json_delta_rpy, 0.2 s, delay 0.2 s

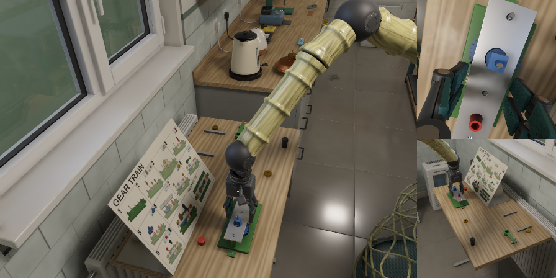R 830 131 70, 0 0 -100, 95 -31 0, 61. Camera 874 882 924, 5 -80 -60, -100 -1 -6

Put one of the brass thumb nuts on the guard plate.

{"arm": {"position": {"x": 0.0, "y": -1.1, "z": 21.7}, "rotation": {"roll": 2.2, "pitch": -1.9, "yaw": -3.6}, "grip": 0.50}}
